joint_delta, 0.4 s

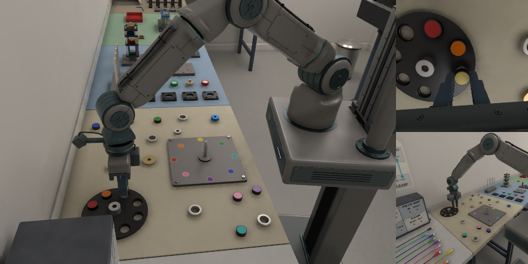R joints -28 51 1 81 -1 48 19, 591 289 887, 0 1 -100, 17 -98 -1, 24. Torso joints 555. Base. Camera 414 880 1490, 0 -81 -58, -100 -3 5

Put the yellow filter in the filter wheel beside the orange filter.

R500514500500500486500476 B500500500
